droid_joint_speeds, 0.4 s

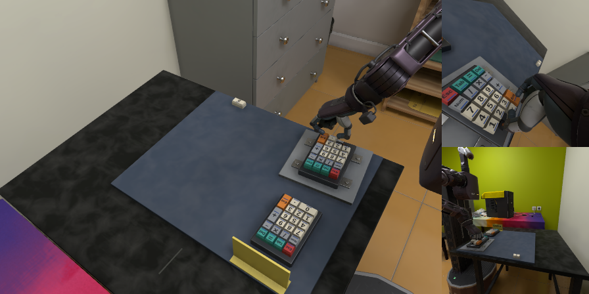R joints 26 76 -84 126 2 -49 86, 294 -260 68, -12 0 -99, 99 3 -12, 17, tips 13 18 91, 14 59 92, 5 36 62, -8 35 55, -18 33 49. Torso joints 656. Base. Camera 152 353 665, 43 -54 -72, -82 -56 -6

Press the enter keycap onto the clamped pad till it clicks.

[-0.02, 0.00, 0.00, 0.00, -0.01, -0.01, 0.01, 0.81, 0.000, 0.000, 0.000, 0.000, 0.000, 0.000, 0.000, 0.000, 0.000, 0.000, -0.003, 0.004, 0.000, 0.000, 0.000, 0.000, 0.000, 0.000, 0.000]
